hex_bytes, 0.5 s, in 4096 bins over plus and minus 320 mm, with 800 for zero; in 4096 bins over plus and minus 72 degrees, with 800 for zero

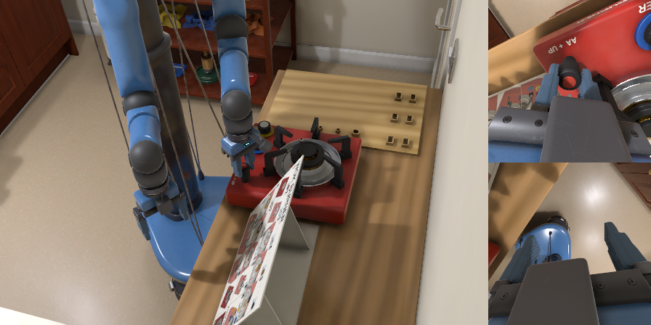R -286 1113 893, 1 100 -5, -84 -2 -55, 94. L -94 1142 1096, 0 100 0, 78 0 63, 31. Base. Camera 1259, -6 71 70, 100 8 0

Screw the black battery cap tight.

8008008008008008000008057FE7FF7FD8028035D0800800800
